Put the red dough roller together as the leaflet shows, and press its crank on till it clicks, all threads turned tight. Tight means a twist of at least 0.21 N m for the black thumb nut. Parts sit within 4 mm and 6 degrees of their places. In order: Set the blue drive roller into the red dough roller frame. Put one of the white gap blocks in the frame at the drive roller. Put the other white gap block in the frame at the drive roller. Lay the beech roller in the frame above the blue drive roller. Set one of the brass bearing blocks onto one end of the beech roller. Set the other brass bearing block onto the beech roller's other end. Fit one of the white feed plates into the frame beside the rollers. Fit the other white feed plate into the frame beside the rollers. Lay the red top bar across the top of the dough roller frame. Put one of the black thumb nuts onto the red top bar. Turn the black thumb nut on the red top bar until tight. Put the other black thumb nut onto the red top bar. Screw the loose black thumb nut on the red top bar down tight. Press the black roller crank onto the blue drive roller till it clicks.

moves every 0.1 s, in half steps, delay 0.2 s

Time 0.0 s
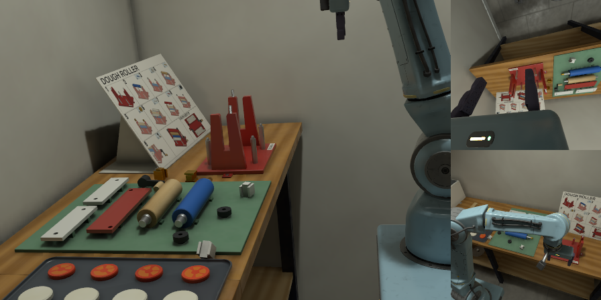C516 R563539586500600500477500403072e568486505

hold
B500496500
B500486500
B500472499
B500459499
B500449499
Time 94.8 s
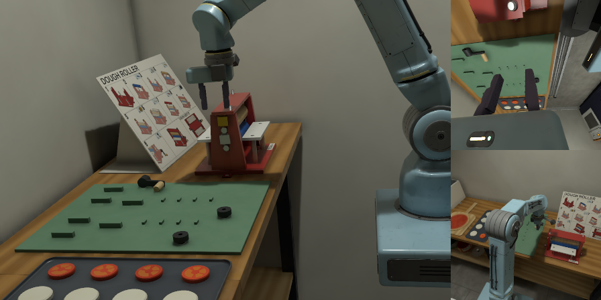C516 R490569567499600501599501489040e562490543

R470538390500492500500
R472544395500494500500
R472550395500494500500
R474552396500492500500e459522457
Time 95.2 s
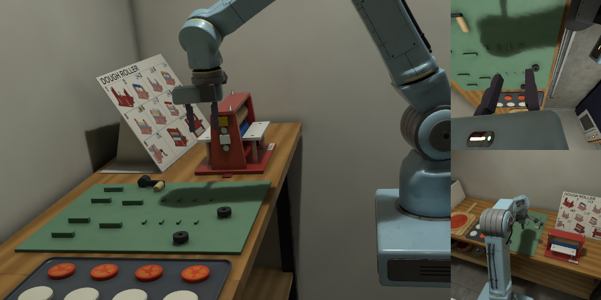C516 R483576543499600501600501495040e558492536

R474554396500492500500e456526454
R471554397500494500500e456530454
R471552397500494500500e455534451
R472552400500494500500e458536450
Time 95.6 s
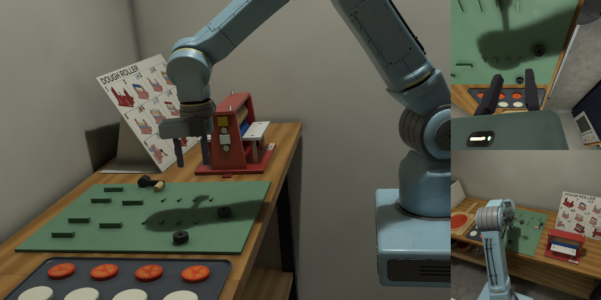C516 R477588520499600501600501500040e549496527

R476550406e462538452
R478546417497496501500e466536456
R485538446e475528470
R494532474e483520484
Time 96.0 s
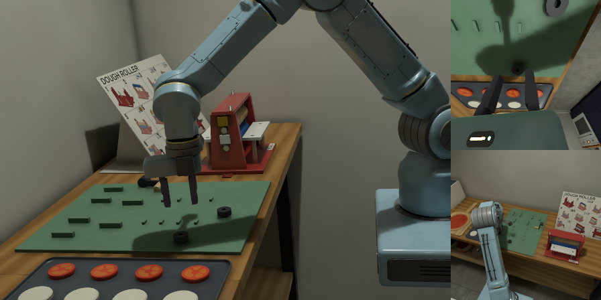C516 R471600496499600501600500504040e538507514

R499520491500500500500e492510494
hold
R499500502
hold
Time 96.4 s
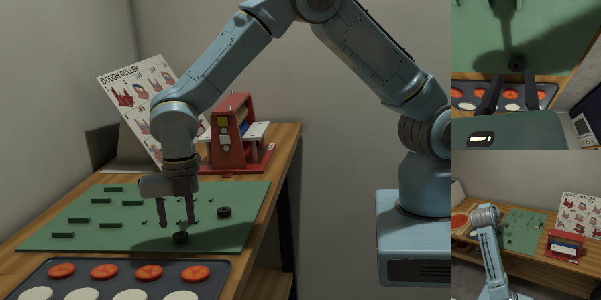C516 R470605492499600500600501505040e535509511

hold
hold
R500518500
R499536502
R497540501
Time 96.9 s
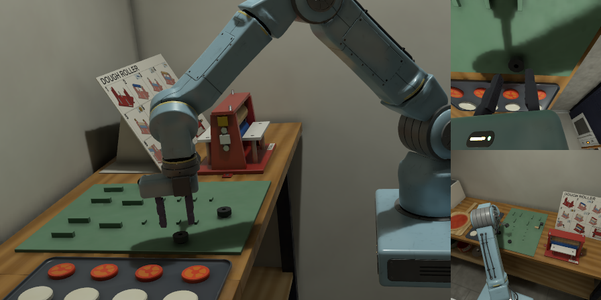C516 R470605493499600500600501505040e535510511

R496532500
R498520499
hold
R500498500
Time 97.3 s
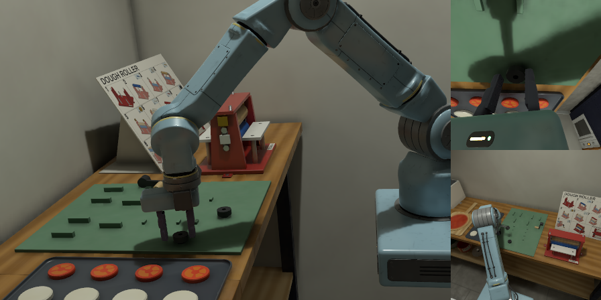C516 R469613493499600500600501505040e532513511

R498498499502498501481
hold
R500500500500500500500
hold
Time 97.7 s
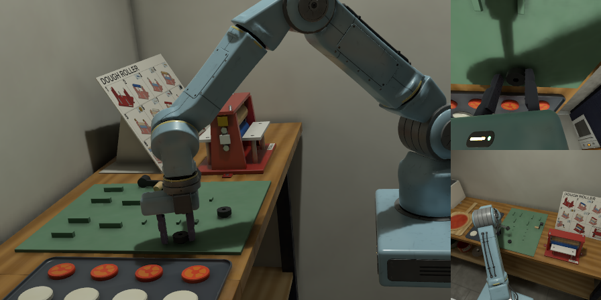C516 R469613493499600501600501505037e531513510

hold
hold
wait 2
R501480503
R502458510
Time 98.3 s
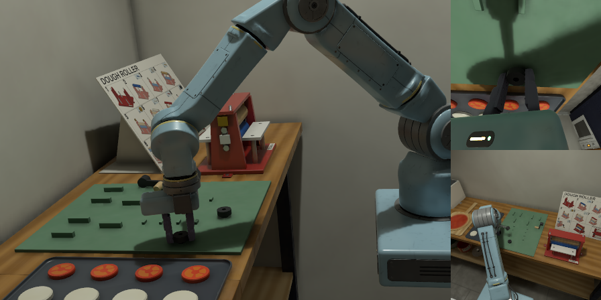C516 R469613493499600501600501505029e531513510

R510450532
R517454559
R524454583
R530454599
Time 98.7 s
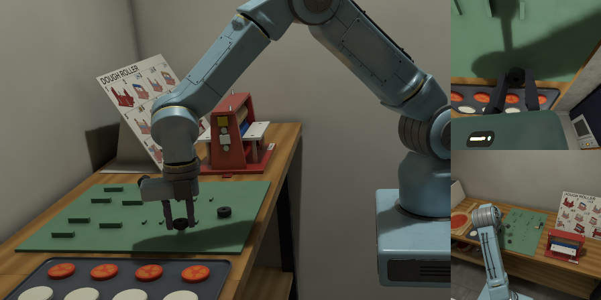C516 R470606496499600501600501505029e535509513

R531454608
R529456607
R530456605e541470541
R530454605
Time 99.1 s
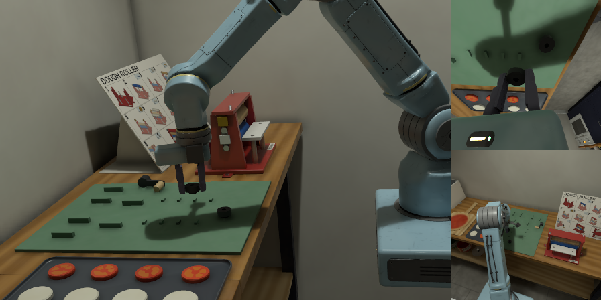C516 R476596517499600501600501505029e544500525

R532454606
R531454608
R531454608
R530456605
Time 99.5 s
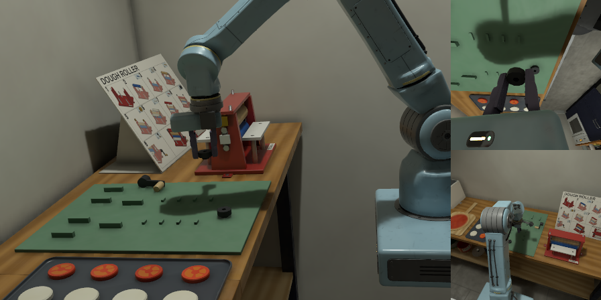C516 R483586540499600501600501505029e553494535

R528456605
R530454605500502500500
R529456603
R528458600
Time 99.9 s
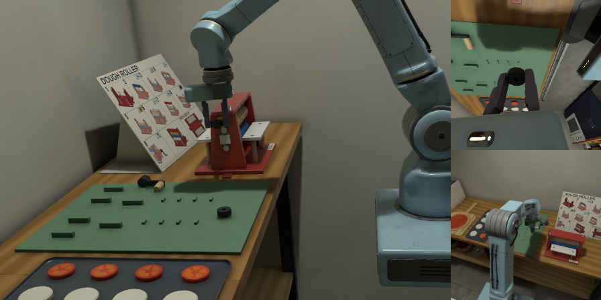C516 R490576564499600501600501505029e561491543

R524470583
R518484561
R510506534
R503522514
